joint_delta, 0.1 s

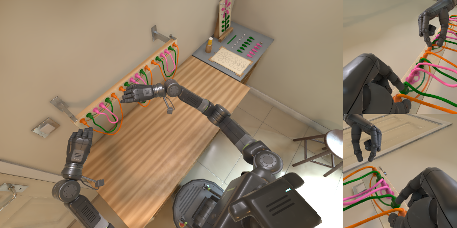R joints 67 26 -33 81 94 -40 -59, 646 -64 462, 71 52 -48, 0 67 74, 9, tips 16 30 124, 15 64 126, 7 44 74, -10 41 66, -21 39 60. L joints 64 27 -20 77 97 -51 -67, 648 136 461, 71 -53 -47, 0 67 -74, 8, tips 15 -30 124, 15 -63 125, 6 -43 74, -10 -41 66, -22 -39 59. Torso joints 334. Base. Camera 208 109 1100, 32 -35 -88, -77 -64 -2

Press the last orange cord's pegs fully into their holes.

R500500500500500500500501t500500500i500500500r500500500l500500500 L500500500500500500500501t500500500i500500500m500499500r500500499l500500500 B500500500
